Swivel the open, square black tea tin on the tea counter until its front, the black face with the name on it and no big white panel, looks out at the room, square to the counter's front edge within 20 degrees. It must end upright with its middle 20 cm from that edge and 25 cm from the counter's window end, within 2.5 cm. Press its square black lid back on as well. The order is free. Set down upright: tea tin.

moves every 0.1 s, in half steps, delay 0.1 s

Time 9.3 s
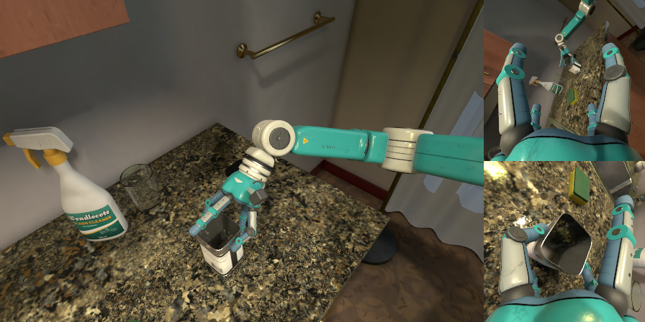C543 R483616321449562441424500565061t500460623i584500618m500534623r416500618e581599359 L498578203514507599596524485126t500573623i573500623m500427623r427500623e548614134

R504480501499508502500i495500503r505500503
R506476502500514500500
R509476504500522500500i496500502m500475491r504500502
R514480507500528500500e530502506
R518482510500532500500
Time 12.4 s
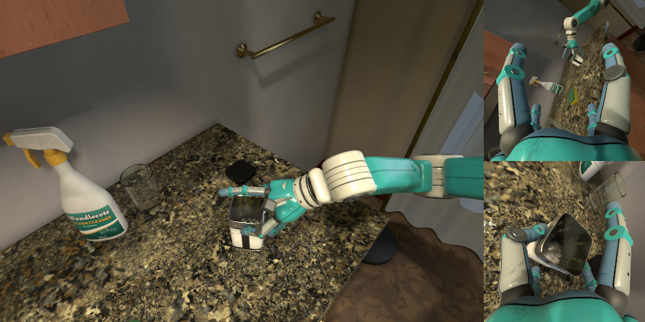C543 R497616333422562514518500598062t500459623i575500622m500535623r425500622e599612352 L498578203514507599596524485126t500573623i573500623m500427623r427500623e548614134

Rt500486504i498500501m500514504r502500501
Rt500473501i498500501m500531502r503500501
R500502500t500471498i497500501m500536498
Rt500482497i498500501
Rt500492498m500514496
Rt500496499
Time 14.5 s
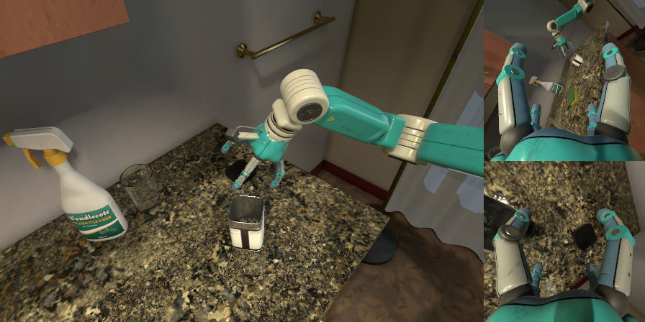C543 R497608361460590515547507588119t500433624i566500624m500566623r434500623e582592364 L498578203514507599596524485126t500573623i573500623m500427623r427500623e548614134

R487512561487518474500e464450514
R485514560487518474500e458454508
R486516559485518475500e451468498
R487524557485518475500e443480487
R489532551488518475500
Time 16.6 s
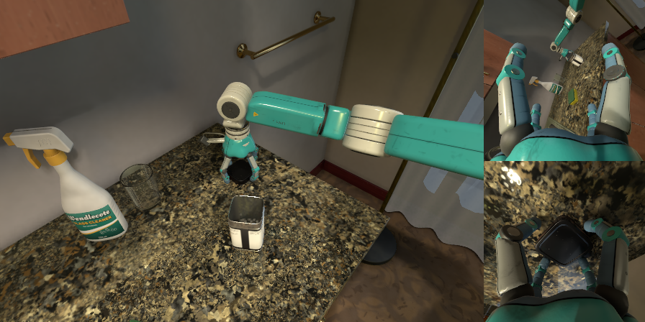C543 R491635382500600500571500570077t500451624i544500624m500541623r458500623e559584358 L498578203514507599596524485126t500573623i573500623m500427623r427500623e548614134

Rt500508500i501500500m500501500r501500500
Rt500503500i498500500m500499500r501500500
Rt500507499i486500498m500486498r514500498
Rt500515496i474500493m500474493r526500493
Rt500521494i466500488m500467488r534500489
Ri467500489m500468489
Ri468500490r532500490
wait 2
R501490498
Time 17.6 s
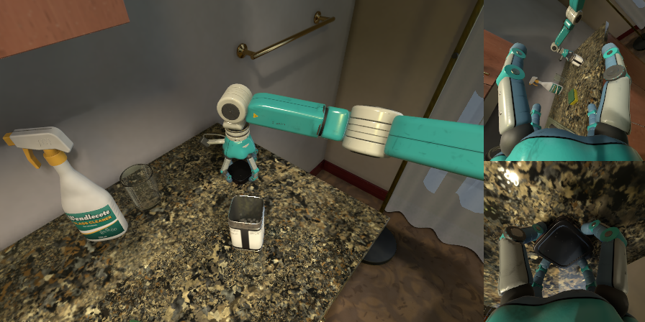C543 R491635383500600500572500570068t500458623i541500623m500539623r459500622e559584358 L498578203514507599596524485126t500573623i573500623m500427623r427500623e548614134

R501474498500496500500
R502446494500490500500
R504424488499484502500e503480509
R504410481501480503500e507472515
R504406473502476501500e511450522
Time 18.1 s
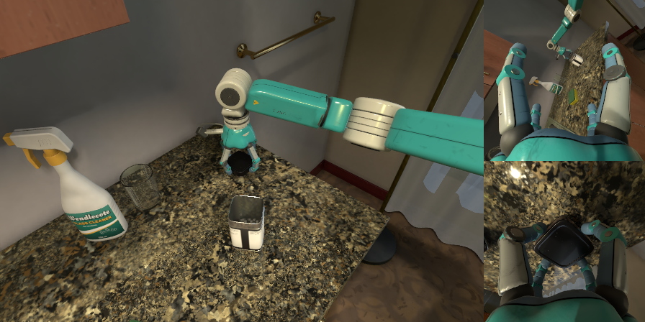C543 R491621380500600500564500577068t500458623i541500623m500539623r459500623e560580360 L498578203514507599596524485126t500573623i573500623m500427623r427500623e548614134

R506406463500474500500e513436526
R507412451498474499500e516430523
R509430434498476499500e516440519
R511450420500476500500e519448515
R512472409499474502500e512456511
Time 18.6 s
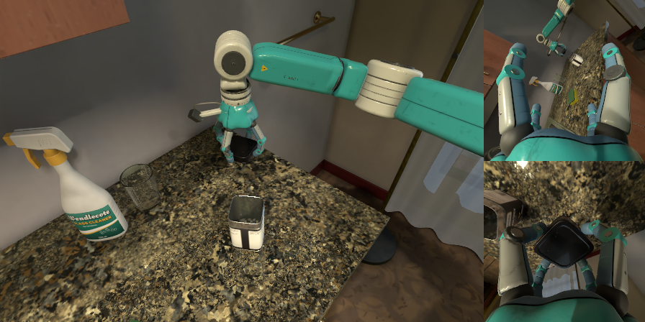C543 R493601365500600501543499590068t500458623i541500623m500539623r459500623e565563366 L498578203514507599596524485126t500573623i573500623m500427623r427500623e548614134

R513486404497474501500e508470506
R514494403498476499500
R514500403498476499500
R511506413498478499500
R510512429500482500500i468501490r532501490e487506494
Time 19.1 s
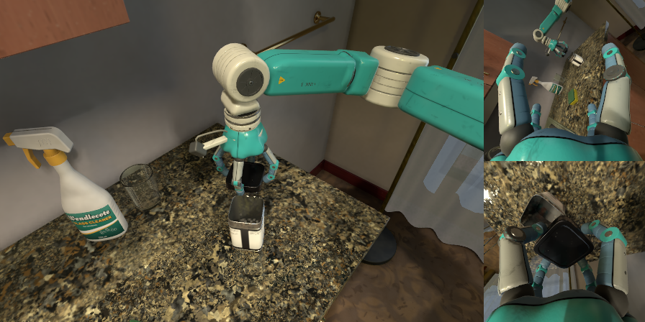C543 R497600339500600500522500598068t500458623i541500623m500539623r459500623e563561366 L498578203514507599596524485126t500573623i573500623m500427623r427500623e548614134

R506518456499488502500i468501490r532501490e492494497
R504522481499494502500i468501490r532501490
R502514497i468501490r532501490
Ri468502490r532501490
Ri468502490r532502490
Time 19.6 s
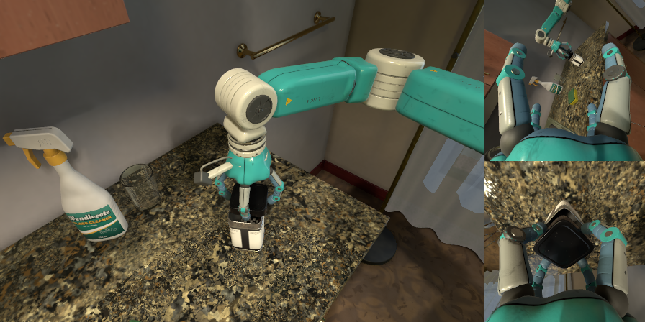C543 R498604333499600500516500599068t500458623i541500623m500539623r459500623e563561366 L498578203514507599596524485126t500573623i573500623m500427623r427500623e547615134

Ri468502490r532502490
Ri468502490r532502490
Ri468502490r532502490
R501498498i468502490r532502490
R499500497i468502490r532502490
R495504497i468502490r532502490
R495504497i468502490r532502490
R495504497500498500500i468502490r532502490
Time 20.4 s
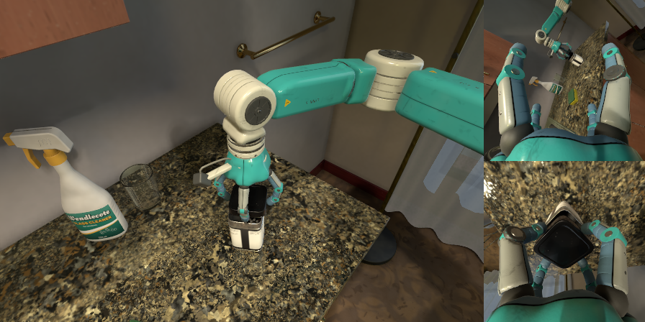C543 R497605333499600500516500599068t500458623i541500623m500539623r459500623e562562365 L498578203514507599596524485126t500573623i573500623m500427623r427500623e547615134

R497506498i468502490r532502490
R498508499i468502490r532502490
R501508498i468502490r532502490
R501508498i468502490r532502490
R500508500i468502490r532502490
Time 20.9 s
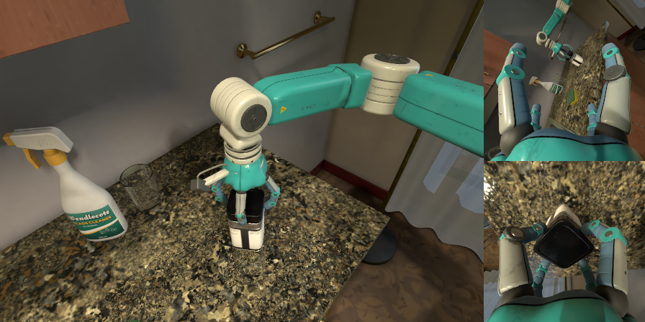C543 R496608332500600500515500599068t500458623i541500623m500539623r459500623e561563365 L498578203514507599596524485126t500573623i573500623m500427623r427500623e547615134

R500508500i468502490r532502490
R502508501i468502490r532502490
R503508499i468502490r532502490
R503512499i468502490r532502490
R502516501i468503490r532502490
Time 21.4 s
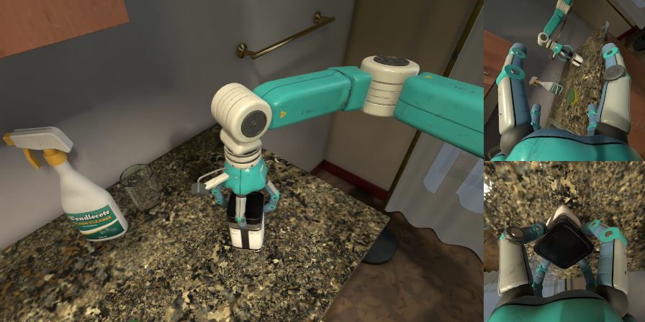C543 R496609332499600500515500599068t500458623i541500623m500539623r459500622e561564365 L498578203514507599596524485126t500573623i573500623m500427623r427500623e547615134

R502520501i468503490r531503490
R502522501i468503490m499469490r531503491
R502496501i468503489r530503491
hold
hold
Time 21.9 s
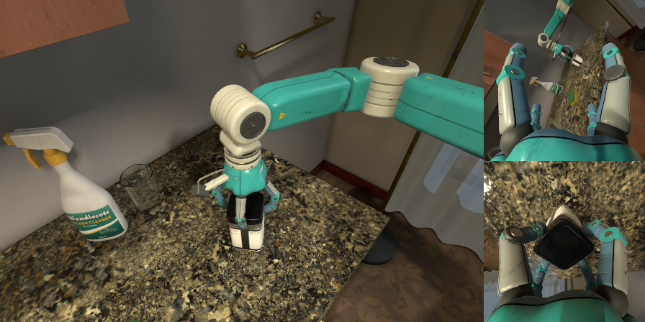C543 R496609332500600500515500599068t500458623i541500623m500539623r460500622e561564364 L498578203514507599596524485126t500573623i573500623m500427623r427500623e547615134

hold
hold
hold
R503506499
R503510499
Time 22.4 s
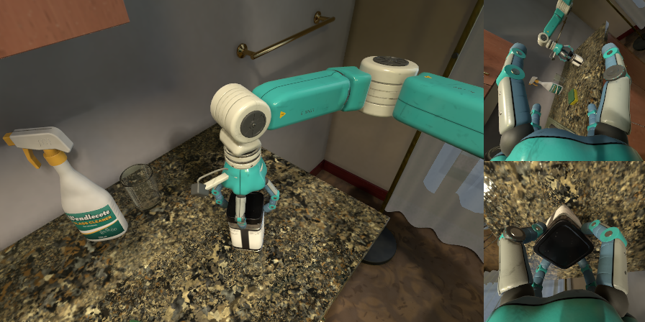C543 R496610332500600500515500599068t500458623i541500623m500539623r460500622e561564365 L498578203514507599596524485126t500573623i573500623m500427623r427500623e547615134

R502516501
R502520501
R502524501
R502528501
R502532501
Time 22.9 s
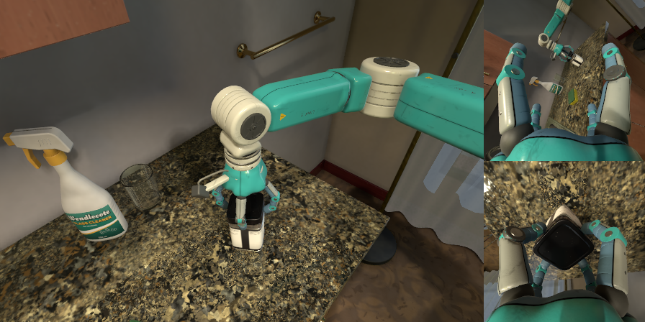C543 R496610332500600500515500599068t500458623i541500623m500539622r460500621e561564364 L498578203514507599596524485126t500573623i573500623m500427623r427500623e548615134

R502536501
hold
hold
hold
R502524501
R503514502
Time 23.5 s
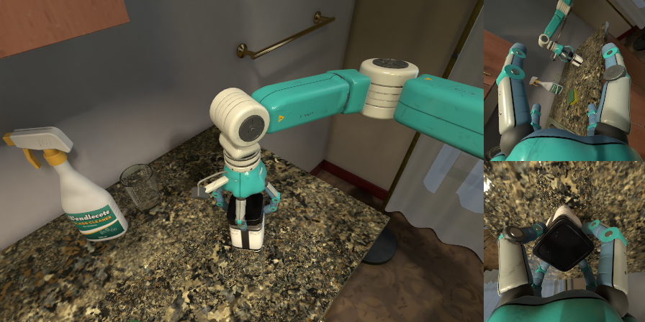C543 R496611332501600500515500599068t500458622i541500623m500539622r460500620e561565364 L498578203514507599596524485126t500573623i573500623m500427623r427500623e548615134

R503506502
R503498502
R503490502
R503482502
R503476502
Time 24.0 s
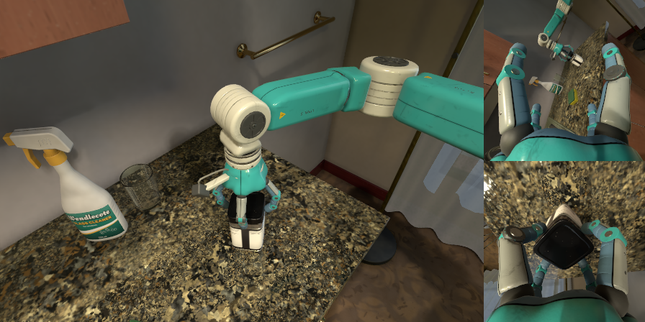C543 R497609333501600500515500599068t500458622i541500623m500539622r459500622e562563365 L498578203514507599596524485126t500573623i573500623m500427623r427500623e547615134

R504472501
R503474499
R503478499
R502486501
hold
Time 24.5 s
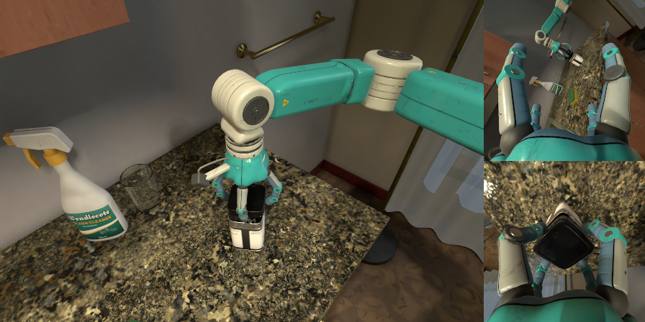C543 R497604333499600500515500599068t500458622i541500623m500539622r459500622e562561365 L498578203514507599596524485126t500573623i573500623m500427623r427500623e547615134

hold
hold
R501500498i469500490r531500490
R501504498
R501508498
R501510498
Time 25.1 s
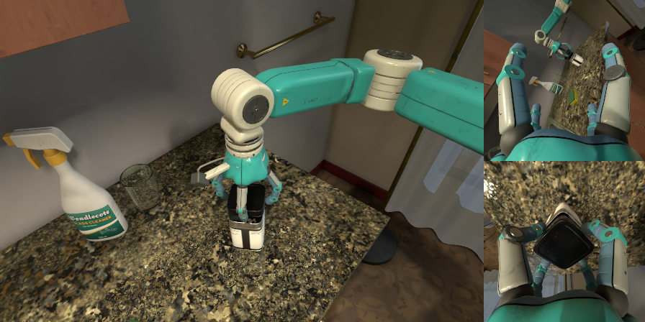C543 R497605333499600500515500599068t500458622i541500623m500539622r460500622e562561365 L498578203514507599596524485126t500573623i573500623m500427623r427500623e547615134

R501510498
R503508499
R503508499
R500508500
R501508498
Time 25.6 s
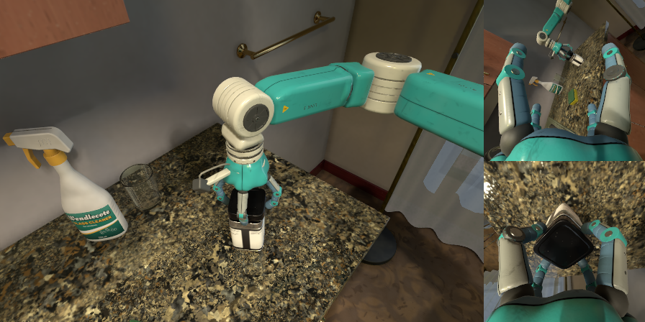C543 R497608333500600500515500599068t500458622i541500623m500539622r460500622e562563365 L498578203514507599596524485126t500573623i573500623m500427623r427500623e547615134

R503508499
R502508501
R502508501
R502510501
R502514501
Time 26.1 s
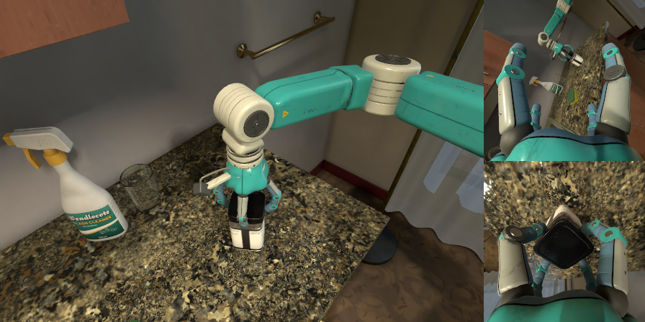C543 R497610332499600500515500599068t500458622i541500623m500539622r459500622e562563365 L498578203514507599596524485126t500573623i573500623m500427623r427500623e547615134

R502518501
R503520499
R504524501
R502512501
R502510501t500520496i469501491m499469490r532500489
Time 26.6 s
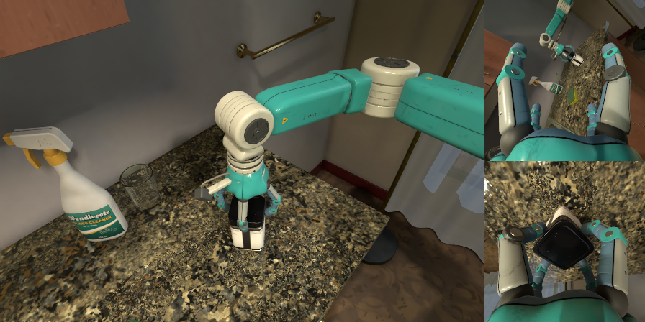C543 R497613332499600500515500599068t500458622i541500622m500539622r459500622e562565365 L498578203514507599596524485126t500573623i573500623m500427623r427500623e547615134

R502510501
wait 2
R502516501
R502520501
R502526501
R502528501i469500490r531500491
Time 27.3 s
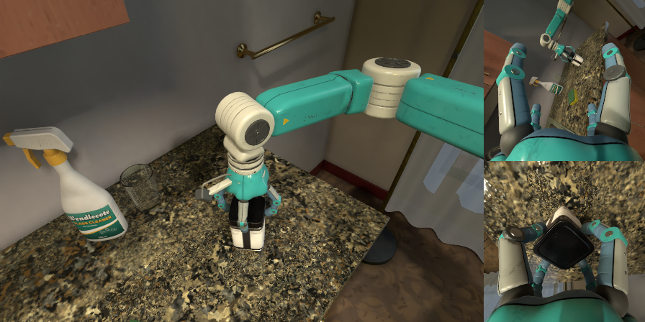C543 R497613332498600500515500599068t500458622i541500622m500539622r459500622e562565365 L498578203514507599596524485126t500573623i573500623m500427623r427500623e547615134

hold
R502528501
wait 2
R502520501
R502512501
R502504501
R503496499
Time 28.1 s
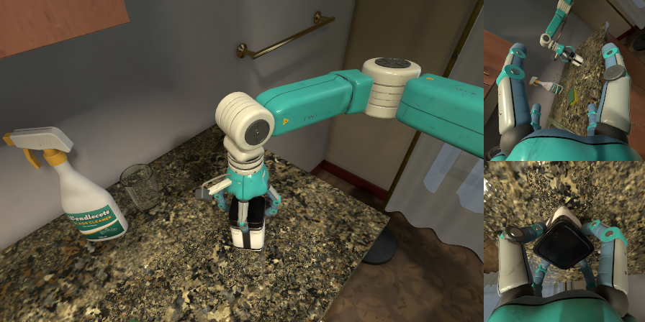C543 R497613333499600500515500599068t500458622i541500622m500539622r459500622e562565365 L498578203514507599596524485126t500573623i573500623m500427623r427500623e547615134

R503488499
R503482499
R500484500500500500500
hold
hold
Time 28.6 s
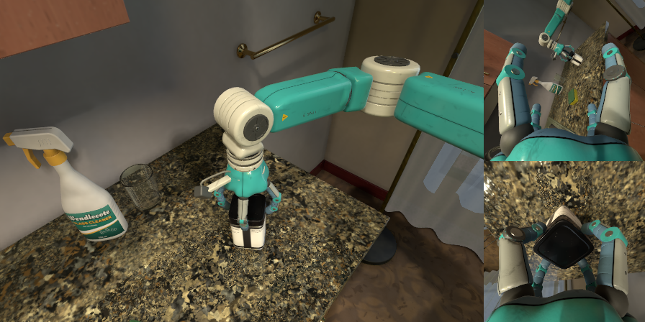C543 R497611332500600500515500599068t500457623i541500622m500539622r459500622e562564365 L498578203514507599596524485126t500573623i573500623m500427623r427500623e547615134

hold
hold
R503496499500514500500
R503496499500530500500
R503496499500546500500
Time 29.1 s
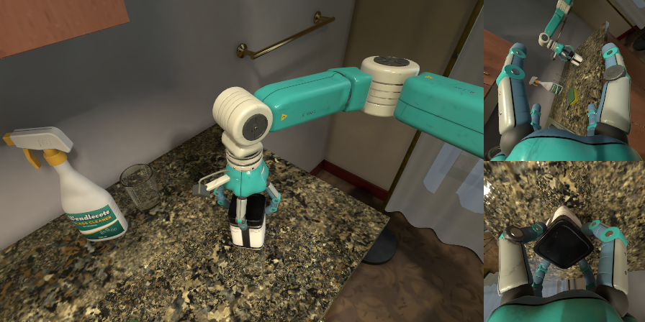C543 R497611332500600500526500597068t500457623i541500622m500539622r459500622e562564365 L498578203514507599596524485126t500573623i573500623m500427623r427500623e547615134

R502496501500558500500
R502496501500564500500
R503496499500564500500
R501496498500564500500
R501496498499566502500
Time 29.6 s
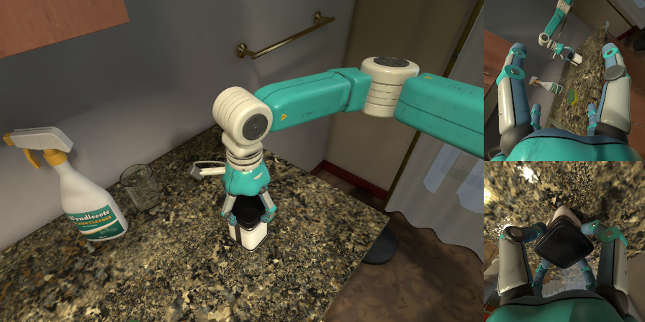C543 R497611333500600500574500567068t500457623i541500622m500539622r459500622e562564365 L498578203514507599596524485126t500573623i573500623m500427623r427500623e547615134

R502496501499566502500
R502496501500564500500
R503496499500564500500
R501496498500566500500
R503496499500566500500
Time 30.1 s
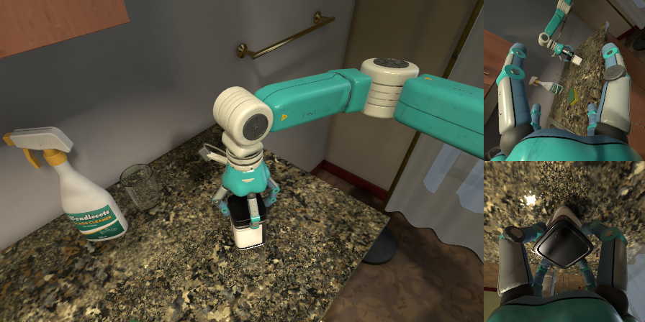C543 R497611333500600500599500512068t500457623i541500622m500539622r459500622e562565365 L498578203514507599596524485126t500573623i573500623m500427623r427500623e547615134

R501496498500564500500
R503498499500564500500
R501498498500566500500e501512498
R502496501500566500500
R502496501500562500500
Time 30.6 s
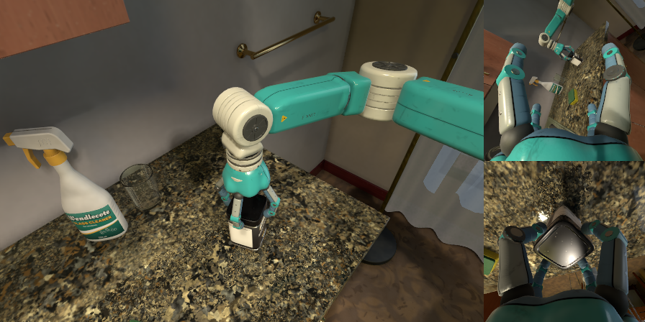C543 R497611333500600500588500453068t500457623i541500622m500539622r459500622e562567364 L498578203514507599596524485126t500573623i573500623m500427623r427500623e548614134

R503496499500550500500
R501498498500538500500
R501500498500520500500
R502504501
R502506501
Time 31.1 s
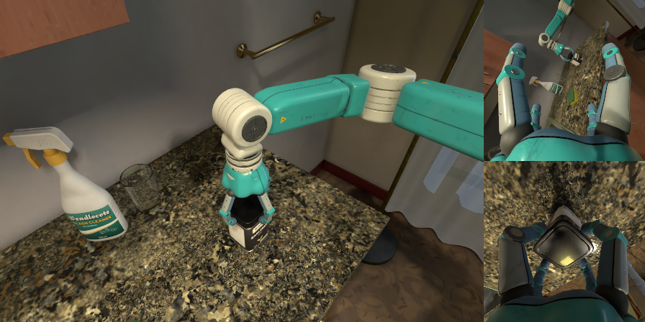C543 R497612333500600500571500430068t500457623i541500622m500539622r459500622e562567364 L498578203514507599596524485126t500573623i573500623m500427623r427500623e548614134

R503504499
R503502499
hold
R502500501
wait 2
Rt500515497i476500494m500477494r524500494
R503498499t500505499i492500499m500492499r509500499
Rt500499500i501500500m500501500r499500500
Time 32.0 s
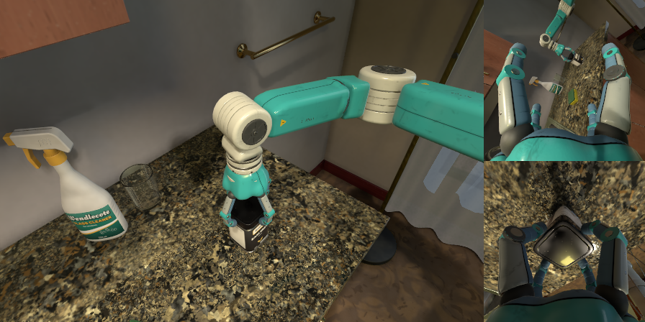C543 R497613332501600500571500430070t500457623i542500623m500540623r459500623e562568364 L498578203514507599596524485126t500573623i573500623m500427623r427500623e548614134

R502494501t500498500i502500500m500502500r498500500
R500484500t500497500i503500500m500503500r497500500
R501468498501500503500t500496500i503500500m500503500r496500500
R504450498500500507500t500489500i512500500m500514500r488500500
R506438499500500514500t500485500i519500500m500521500r481500500
R512438501500500524500t500484500i520500500m500522500r480500500
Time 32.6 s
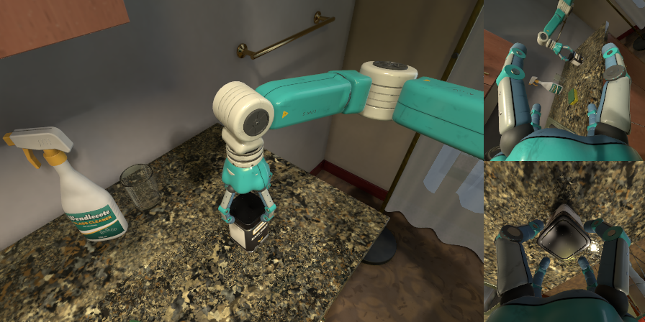C543 R497605332497600500572503430087t500448623i550500623m500549623r450500623e563563365 L498578203514507599596524485126t500573623i573500623m500427623r427500623e548614134

R517444500500500532500t500489501
R524450500501500534500t500493500i507500500m500507500
R529454500501500534500t500496500
R533458501501500534500
R536462498501500534500t500499500e599384500
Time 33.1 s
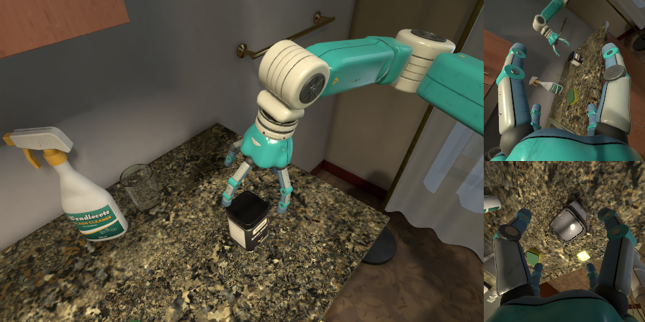C543 R502592333468595501567523430121t500433623i567500623m500567623r433500623e582550372 L498578203514507599596524485126t500573623i573500623m500427623r427500623e548614134

R530470489502496528500e588336471
R527474492503498524500t500501500e571328442
R524476500500500522500e560360434
R528472509497502525500e566398439
R533474505499500526500e561430447
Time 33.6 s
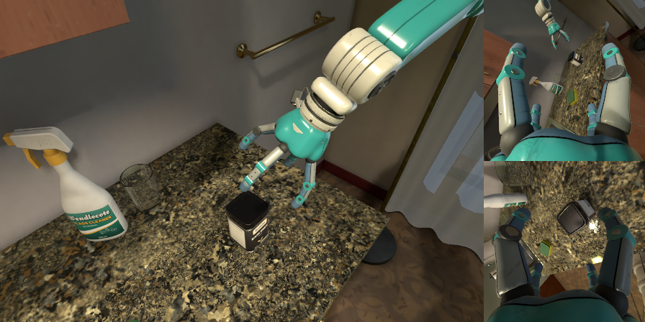C543 R509585332446584501560539430121t500433623i567500623m500567623r433500623e602512359 L498578203514507599596524485126t500573623i573500623m500427623r427500623e547615134

R529476500500500524500
R520480499500500517500
R513490499499500509500
hold
hold
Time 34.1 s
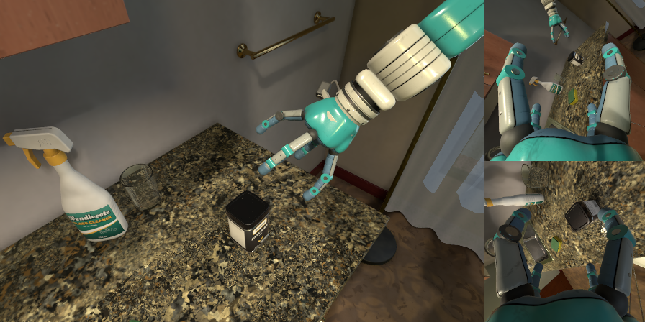C543 R514581332433575500553548430121t500433623i567500623m500567623r433500623e611506352 L498578203514507599596524485126t500573623i573500623m500427623r427500623e548615134

hold
hold
hold
hold
hold
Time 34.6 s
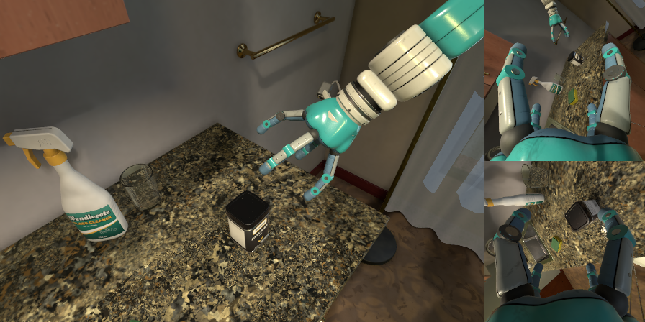C543 R514581332433575501553548430121t500433623i567500623m500567623r433500623e611506352 L498578203514507599596524485126t500573623i573500623m500427623r427500623e548615134

hold
hold
hold
hold
hold
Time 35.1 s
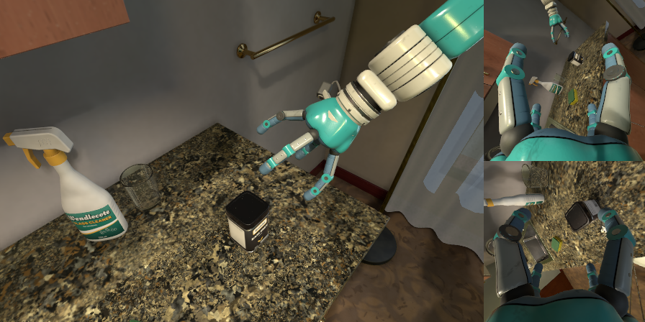C543 R514581332433575501553548430121t500433623i567500623m500567623r433500623e611506352 L498578203514507599596524485126t500573623i573500623m500427623r427500623e548615134

done
